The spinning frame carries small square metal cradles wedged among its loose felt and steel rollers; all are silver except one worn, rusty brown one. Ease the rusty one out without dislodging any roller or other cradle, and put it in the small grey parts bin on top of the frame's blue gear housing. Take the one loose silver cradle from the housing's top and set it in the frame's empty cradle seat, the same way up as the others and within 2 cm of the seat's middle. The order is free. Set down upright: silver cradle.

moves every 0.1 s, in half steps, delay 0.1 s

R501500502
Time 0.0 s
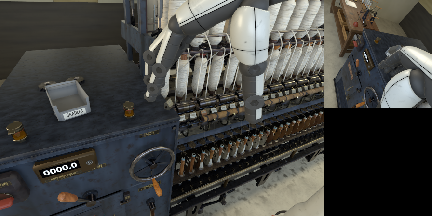C534 R516535310499600500408499539136t521485675i530648677m506649678r482650673l460647646e602559299

Ri499500500m500498500
Ri497500500m500473498r500485502l500497502
R500498500i494500500m501437479r501441491l502469509
Ri493500499m502422446r502416458l509424494
Rm503443439r503428424l511413455
Rm502476456r501466433l506444432
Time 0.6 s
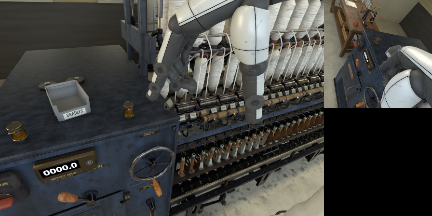C534 R516535310500600500408499539100t521484675i523644678m507567629r484563631l468571639e602559299

Rr501494464l502484451
Rm500498491l501501480
Ri499501500m500500493r501501497l501501493
R502504511500504500500t500506501i499496500l501501495
R507510524498510500500t500511501i500490500
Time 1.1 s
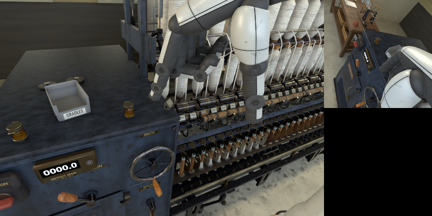C534 R516535310500600500408499539097t521484675i521644678m509561607r486557594l470555587e602559299

R510518544498520501500t500513501i500488500
R514526561497530503500t500513500i500489500
R516530572498534501500t500513500i500488500
R515530576498536501500t500513500i500488500
R514534577500536502500t500513500i500489500
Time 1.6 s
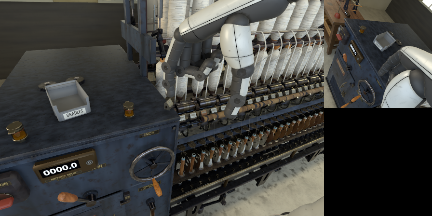C534 R519541325498600497420500560067t522505676i521624678m509562605r486557594l470555585e609560296

R516534578500538502500t500512500i500488500
R517532576499538504500t500511500i500488500
R516534578500538502500t500510500i500488500
R517534576501536502500t500510500i500489500
R517534576501536502500t500509500i500495500
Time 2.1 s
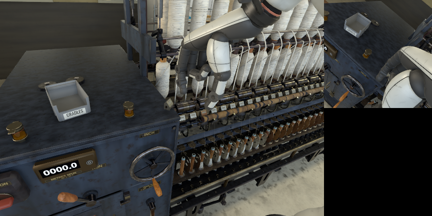C534 R523551345494600495445501584040t522522677i522606678m509562605r486557594l470555585e612561290

R519534576501538502500t500504500i500499500
R519534576501538502500t500502500i500494499m500500499r500500499l500500499
R519534574501538502500i500497500m500500501r500500501
R520534573501536502500t500501500i500498500m500500501r500500501
R522536573501538502500t500508499i500494499m500500498r500500499l501500498
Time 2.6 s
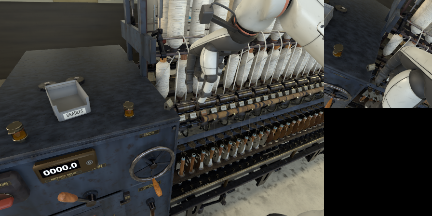C534 R528561368489599497480501598031t522529677i522600678m509561605r486557594l469555584e610561286

R524536572501538502500t500503500i499500500m500501500r500499500l501500500
R527536570503538503500t500503500i500497500r500500499
R527538568503538503500i500503500r500500501l500500501
R527538566501536502500i500501500m500500501
R529538567501536502500
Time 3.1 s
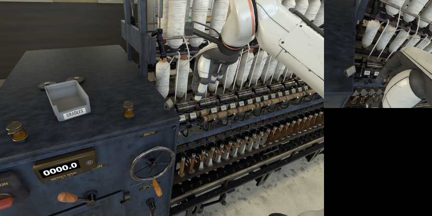C534 R535572387484599501515501599026t522533676i522599678m509562605r486557594l470555584e606560287

R532538565504538501500
R534538564504538501500
R535540562503538503500
R537538560503536503500
R538540558504536501500
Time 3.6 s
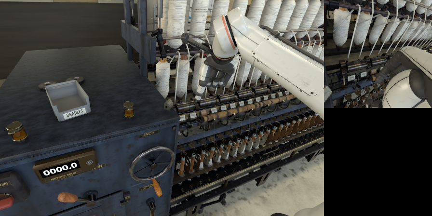C534 R544582404482598508548501588027t522533676i522600678m509562606r486557594l470555584e600559290

R541542559504538501500
R542542557504538501500
R542542557504538501500
R542542555504536501500
R542542555504536501500
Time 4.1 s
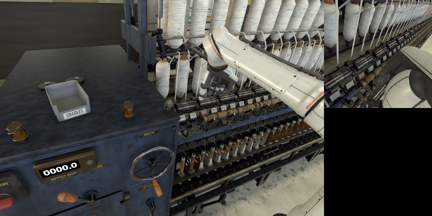C534 R555593419484597516573501568026t522533676i522600678m509562606r486557594l470555584e596558296

R540544557504536501500
R539552559504536499500
R534564555504532499500
R522570546502522499500
R511564533502512500500
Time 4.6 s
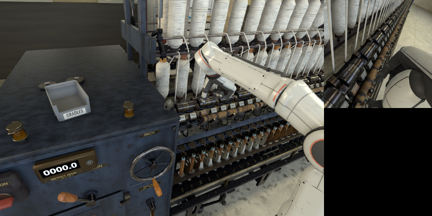C534 R565608435489597523591501542026t522533676i522600678m509562606r486557594l470555584e589559308

R504548519
R501524506
hold
R500500498
R500498498
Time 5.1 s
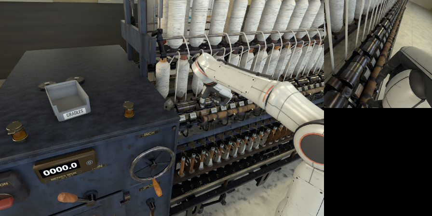C534 R566617439489597524592501539026t522533676i522600678m509562606r486557594l470555584e587560313

hold
hold
hold
R500496498
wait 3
R502514511
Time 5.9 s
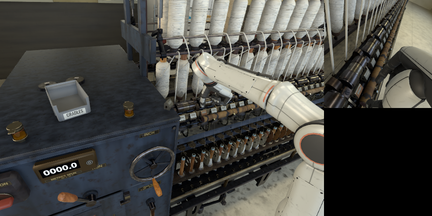C534 R566616439489597524592501539026t522533676i522600678m509562606r486557594l470555584e587560313

R501530523500500498500
R500544533
R502546535
R503544531
R500538525
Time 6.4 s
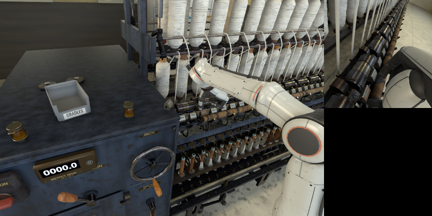C534 R566628448490597523592500539026t522533676i522600678m509562606r486557594l470555584e585561320

R498534516
R498532510
R497524503
R498516501
R500506500
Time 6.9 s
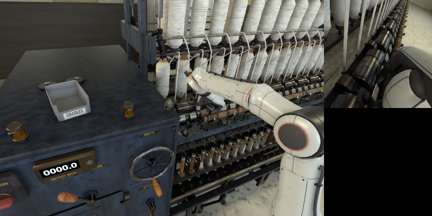C534 R566635451490597524592500539026t522533676i522600678m509562606r486557594l470555584e583562323

hold
hold
Rt500502500i500498500
Rt500508500i500492500
Rt500511500i500488500
Rt500511500i500488500
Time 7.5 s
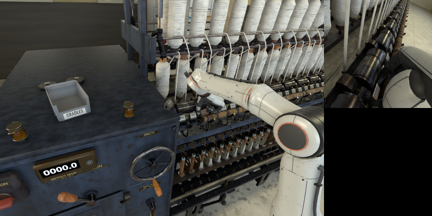C534 R566636451490597524592500539020t522538677i522596678m509562605r486557594l470555584e583562324

Rt500502499i500497499m500500499r500500499
Rt500507498i501492497m500500496r500501496l501501497
Rt501514496i502486495m500499495r500500496l501501496
Rt501515496m500500495r500500496
Rt502517496i502485496m500500495r500500496l501501496
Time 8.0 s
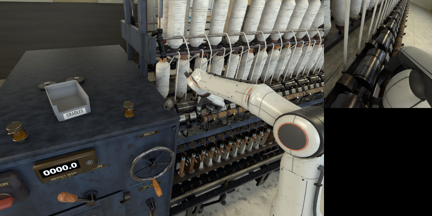C534 R566636451490597524592500539016t521540676i522592678m509561601r486557590l470556581e583562324

Rm500500496r500500496
Rt501517496m500500496r500501496l501501497
Rm500500496r500501496l500501497
hold
R500496498m500500496r499501496l500501497
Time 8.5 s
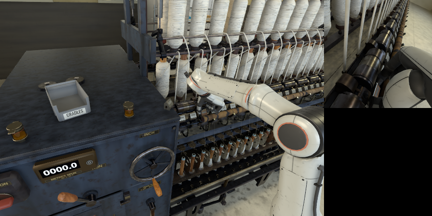C534 R566636451490597524592500539015t521540676i522592678m509562595r486558584l470558576e583562324

R501486494m500500496r499501496l500501497
R502470490
R506452483m500501497r500502498l500501498
R506440475
R493424468500494498500
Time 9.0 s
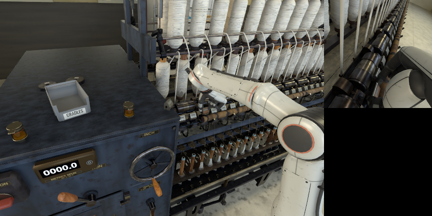C534 R567629449490597524592500539016t521540676i522592678m509563590r486560580l469559573e584562321

R474416463499486494500
R444420466500476492500
R422432475500470490500
R411434477500466490500
R411434477502466490500
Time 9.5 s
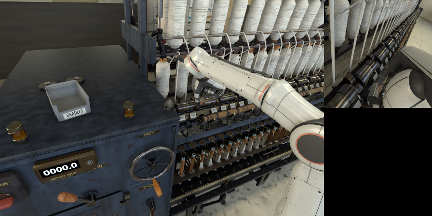C534 R551606440493597523581492559016t521540676i522592678m509563589r486560580l469560572e585560314

R413434477504466491500
R413436477504466491500
R413434477504466491500
R413434477506466493500
R413438477506464493500
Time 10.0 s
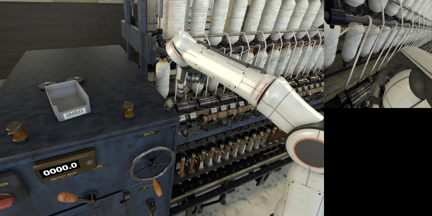C534 R530590434496597525560483578016t521540676i522592678m509563589r486560580l469560572e582560313

R411440477508464494500
R409444476507464496500
R405446475509462496500
R408452474509464496500
R404458473509462496500
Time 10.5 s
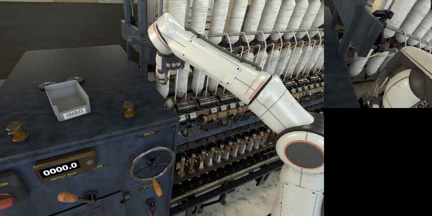C534 R501573427494595530525473593016t521540676i522592678m509563589r486560580l469560572e575562315

R403464475511462496500
R401468474511462498500
R400474472512462501500
R397478474512462501500
R397484474512462501500
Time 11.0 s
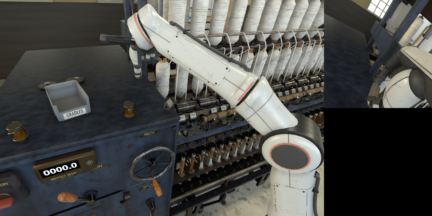C534 R476565421487593535494464593016t521540676i522592678m509563589r486560580l469560572e570563316

R397490474512462501500
R400496472512464503500
R397500474511464505500
R395504473511462505500
R399508474511462507500
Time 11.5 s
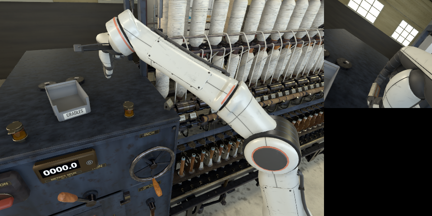C534 R447564413476589539463455581016t521540676i522592678m509563589r486560580l469560572e561566318

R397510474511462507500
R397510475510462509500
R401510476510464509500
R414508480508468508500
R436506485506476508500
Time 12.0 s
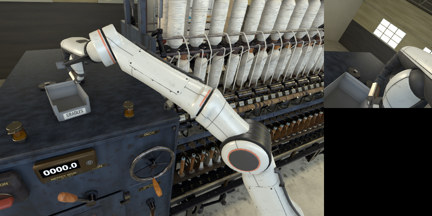C534 R416566405460584536439446558016t521540676i522592678m509563589r486560580l469560572e549574323

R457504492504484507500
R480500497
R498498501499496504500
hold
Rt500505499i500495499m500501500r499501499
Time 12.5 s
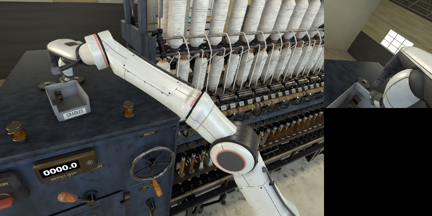C534 R410567404455582534436443552000t522556673i524578674m509563589r486560580l469560572e546576324

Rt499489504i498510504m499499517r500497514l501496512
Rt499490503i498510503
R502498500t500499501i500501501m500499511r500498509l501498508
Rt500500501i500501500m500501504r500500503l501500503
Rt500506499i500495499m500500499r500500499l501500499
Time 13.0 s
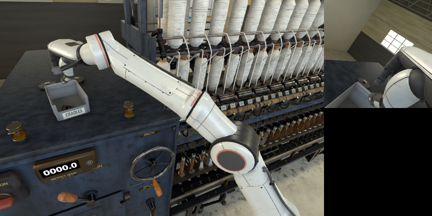C534 R410567404455582534436443552001t522550675i523584677m509561604r486557592l470556583e546576324

Rt499496501i499503501m500500502r500500502l500499502
R504498499t500493501i499505501
R519498498498506500500t500487501i499512501
R538500497495514497500t500485501i499515501
R563502494491522496500
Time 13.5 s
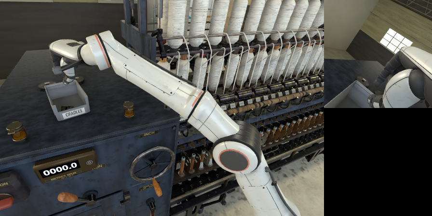C534 R412567404456583535438444555013t521542677i522591678m509562606r486557594l469555585e548575324

R581506495487528495500t500493500
R592506495485532492500
R596506496483536492500
R597508496483536494500
R599508497481536493500
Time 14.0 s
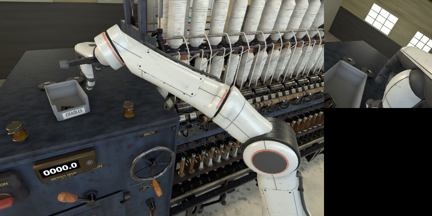C534 R438570403470589533457456579027t521533677i521600678m509562606r486557594l469555585e562565315

R601508497481536495500
R599508497482534496500
R602508495482534496500
R604508496480536497500
R603508498482536500500
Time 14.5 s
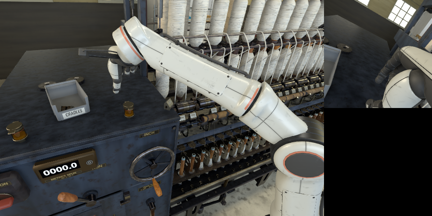C534 R463572402478594526483470594027t521533677i521600678m509562606r486557594l469555585e571562311

R603508498482534500500
R606510496481534502500
R606510496483536504500
R604510496483536504500
R605510498483534504500
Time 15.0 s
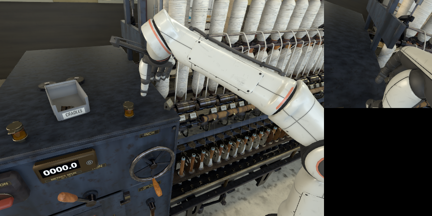C534 R494576401480597517519487597027t521533677i521600678m509562606r486557594l469555585e585559305

R603510498484532506500
R596508496486530507500
R575506495488524505500
R550506497493516503500
R525504500496508499500
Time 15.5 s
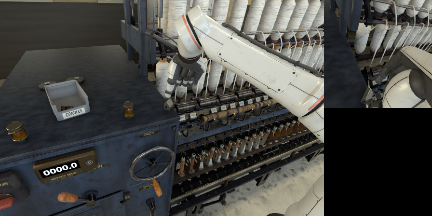C534 R514578400475596512541500591027t521533677i521600678m509562606r486557594l469555585e593558300

hold
hold
hold
hold
hold
R502500500
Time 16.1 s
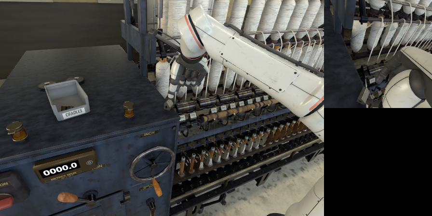C534 R516578400476597511543500590027t521533677i521600678m509562606r486557594l469555585e594558299

R504500501
hold
hold
hold
R495512503500502500500
R488524507
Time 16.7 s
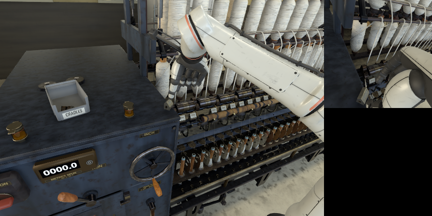C534 R517578400476597511543500590027t521533677i521600678m509562606r486557594l469555585e594558299

R484534508
R486536509500502500500
R488536505
R491530504502500500500
R495520503
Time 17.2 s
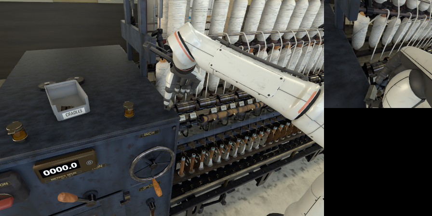C534 R512589402477597511544500590027t521533677i521600678m509562606r486557594l469555585e593558300

R498514501
hold
hold
hold
Rt500506500i500493500
Rt500512500i500487500
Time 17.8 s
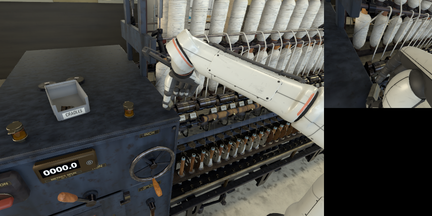C534 R512591403477596512544500590027t521533677i521600678m509562606r486557594l469555585e593558300

Rt500512500i501487500
Rt500502500i500497499
Rt501506498i501492497m500500497r500500497l501501498
Rt501513496i502487495m500499495r500500496l501501496
Rt501516495i502485495r500500496
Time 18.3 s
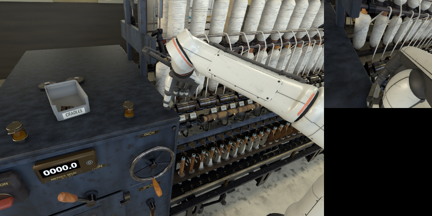C534 R512591403477596512544500590017t521539677i522592678m509562604r486557593l470556584e593558300

Rt501518496i502484496m500500495r500500496l501501496
Rm500500495r500500496l501501496
Rr500500496
Rm500500496r500501496l500501497
Rm500500496r500501496l500501497
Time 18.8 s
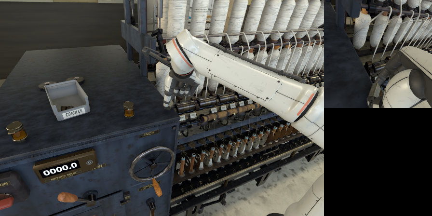C534 R512591403477597512544500590015t521540677i521592678m509561597r486557587l470557578e593558300

hold
R502490500500502500500m500500496r500501496l500501497
R502472500500504500500
R516476510500510500500m500501497r499501497l500501498
R543500529500518500500
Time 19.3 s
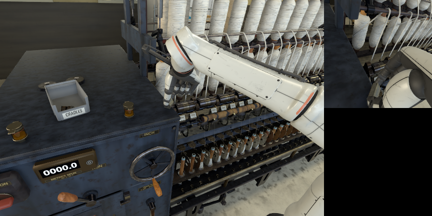C534 R512588403477597512545500589015t521540677i521592678m510561591r486559581l469559574e592558300

R566528544500524500500m500502498r499502499l500501499
R572540550500526500500
R574546553500526500500
R574546553500526498500
R574548551500528498500
